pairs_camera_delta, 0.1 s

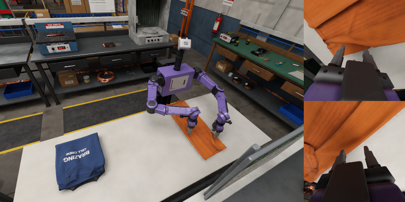R 322 246 1256, -5 77 64, -9 63 -77, 58. L 547 280 1252, -5 78 63, 9 -62 78, 58. Base. Camera 1909, 7 -74 -67

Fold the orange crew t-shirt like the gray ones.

R: position x=+21 y=+32 z=-30 rotation rx=-1.0 ry=-8.6 rz=-7.8 grip=-2 | L: position x=+8 y=+1 z=+1 rotation rx=-0.8 ry=-8.7 rz=-7.6 grip=-2 | base forward=+0 left=+0 turn_left=+0.0
